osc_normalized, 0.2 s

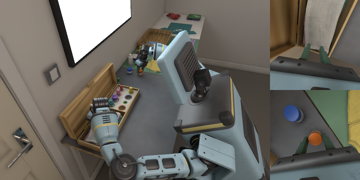R 631 -500 48, 19 -7 -98, -42 -91 -1, 48. L 625 208 116, 25 0 -97, -97 -1 -25, 31. Base. Camera 205 697 899, 28 -71 -64, -93 -36 -2

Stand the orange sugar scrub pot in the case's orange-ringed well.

[0.000, 0.000, 0.000, 0.000, 0.000, 0.000, 0.20, 0.000, 0.000, 0.000, 0.000, 0.000, 0.000, 0.44, 0.000, 0.000, 0.000]
